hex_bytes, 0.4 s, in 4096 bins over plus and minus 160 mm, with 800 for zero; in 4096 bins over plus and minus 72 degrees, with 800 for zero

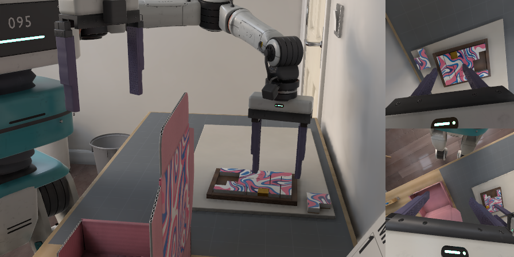R -148 210 806, 0 100 0, 64 0 77, 128. L 182 427 991, -1 100 0, -95 -1 31, 81. Base. Camera 491, 0 32 95, 100 0 0

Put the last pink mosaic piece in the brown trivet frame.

8008008008008008000009045798AC8017F2D215E2800800800
